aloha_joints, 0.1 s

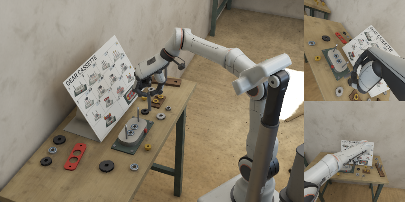R joints -2 3 97 14 76 -92, 575 143 140, 1 0 -100, 48 88 1, 1, tips 24 50 154, 26 80 157, 9 64 89, -14 61 79, -31 59 72. Torso joints 325. Base. Camera -624 947 1246, 65 -44 -62, -57 -82 -1
[-0.030, 0.045, 1.685, 0.248, 1.324, -1.613, 0.01, 0.024, 0.050, 0.154, 0.026, 0.080, 0.157, 0.009, 0.064, 0.089, -0.014, 0.061, 0.079, -0.031, 0.059, 0.072, 0.325, 0.000, 0.000, 0.000]

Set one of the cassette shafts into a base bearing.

[-0.137, -0.029, 1.769, 0.259, 1.218, -1.465, 0.00, 0.026, 0.059, 0.150, 0.028, 0.070, 0.152, 0.009, 0.064, 0.089, -0.014, 0.061, 0.079, -0.031, 0.059, 0.072, 0.325, 0.000, 0.000, 0.000]
